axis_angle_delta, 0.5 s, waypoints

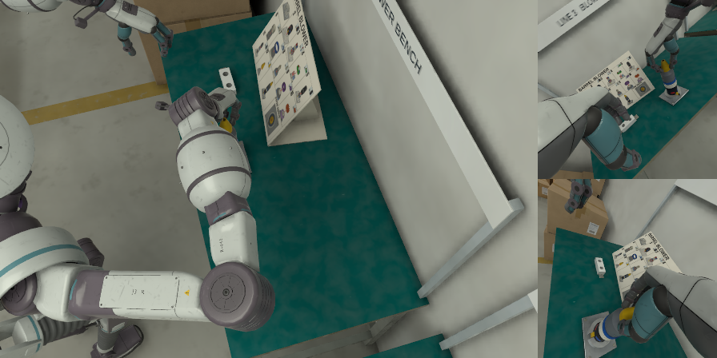R 692 -83 205, 2 -4 -100, 91 41 0, 24, tips 22 32 153, 30 74 154, 5 79 155. L 656 219 274, -1 0 -100, -80 60 0, 69, tips 22 -13 154, 30 -103 155, 6 -103 155. Base. Camera 330 -762 1340, 28 36 -89, 78 -63 -2

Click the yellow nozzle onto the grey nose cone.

right position: 0.0 0.0 -0.6; gripper: 0.9; thumb: 0.2 2.8 -0.9; index: -0.1 -1.4 -0.5; middle: 0.1 -1.3 -0.5
left position: 0.0 0.0 0.0; gripper: 7.0; thumb: 0.0 0.0 0.0; index: 0.0 0.0 0.0; middle: 0.0 0.0 0.0
base: 0.0 0.0 0.0
